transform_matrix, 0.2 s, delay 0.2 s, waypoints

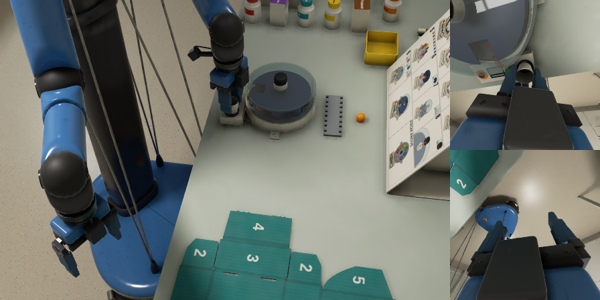R 411 -442 144, 0 0 -100, 0 -100 0, 94. L 295 84 58, 0 0 -100, 13 -99 0, 35. Base. Camera 1046 -717 1113, -47 48 -75, 75 66 -5
right matrix: 1.000 -0.001 0.000 0.411 -0.001 -1.000 0.000 -0.442 0.000 0.000 -1.000 0.144; gripper: 0.094
left matrix: 0.991 0.132 -0.001 0.295 0.132 -0.991 0.002 0.084 -0.001 -0.002 -1.000 0.058; gripper: 0.035
base: 0.000 0.000 0.000

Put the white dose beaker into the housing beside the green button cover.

right matrix: 1.000 -0.001 0.000 0.412 -0.001 -1.000 0.000 -0.442 0.000 0.000 -1.000 0.144
left matrix: 0.991 0.132 0.000 0.295 0.132 -0.991 0.001 0.083 0.000 -0.001 -1.000 0.052; gripper: 0.047
